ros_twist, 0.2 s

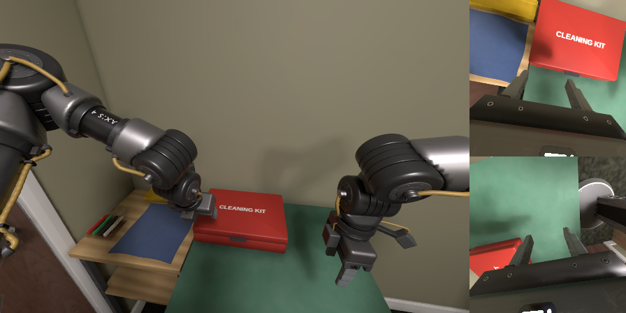R 440 -157 193, 0 0 -100, -100 -7 0, 60. L 506 209 215, 50 4 -87, 7 -100 0, 74. Base. Camera 140 20 609, 87 20 -45, 22 -98 0

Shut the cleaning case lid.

finished: true
